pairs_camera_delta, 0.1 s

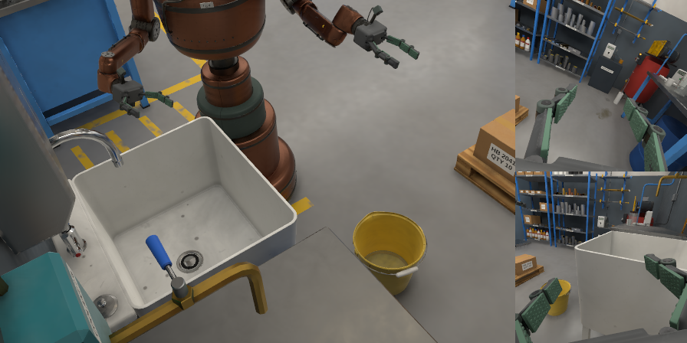R -350 -214 1721, 76 46 -46, -63 33 -70, 138. L 468 -363 1599, 60 63 -49, -79 40 -46, 87. Camera 1918, -11 -69 -72

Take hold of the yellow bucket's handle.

R: position x=+0 y=+0 z=+0 | L: position x=+6 y=+52 z=+1 rotation rx=+1.4 ry=-10.6 rz=+0.3 grip=-10
